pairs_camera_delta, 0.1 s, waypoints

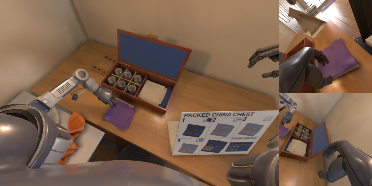R 417 -83 375, -18 35 92, -69 -71 13, 42, tips 15 18 125, 24 75 125, 6 75 125, -10 40 66, -21 39 60. L -191 73 694, 12 56 82, -90 -29 32, 36, tips 15 -21 125, 24 -72 125, 6 -73 126, -10 -40 66, -21 -39 60. Base. Head 9 59. Camera 1476, 0 -52 -86

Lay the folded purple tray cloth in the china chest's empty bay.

R: position x=+0 y=+0 z=+0 rotation rx=-0.3 ry=+0.2 rz=+0.4 grip=-1 thumb thumb_x=+0 thumb_y=+1 thumb_z=+0 index index_x=+0 index_y=+0 index_z=+0 middle middle_x=+0 middle_y=+0 middle_z=+0 little little_x=-1 little_y=+0 little_z=-1 | L: position x=+0 y=+7 z=+9 rotation rx=-0.3 ry=+0.2 rz=+0.3 grip=+1 thumb thumb_x=-1 thumb_y=-1 thumb_z=+0 index index_x=+0 index_y=+1 index_z=+0 middle middle_x=+0 middle_y=+0 middle_z=+0 ring ring_x=+0 ring_y=+0 ring_z=-1 little little_x=+0 little_y=+0 little_z=+0 | base forward=+0 left=+0 turn_left=+0.0 | head pan=-0.3 tilt=-0.2
